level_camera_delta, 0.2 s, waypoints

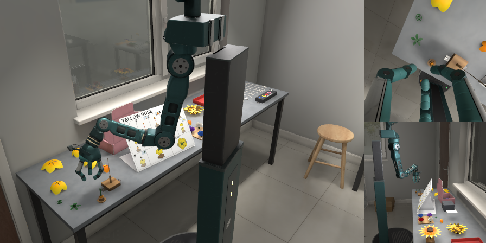R -405 836 1099, -11 99 -2, 66 9 74, 33, tips 0 -30 152, 19 11 152, -19 11 152. Base. Camera 996, 0 46 89, 100 0 0

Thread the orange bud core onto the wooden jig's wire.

R516522513501512491493t500509500i499500500m501500500
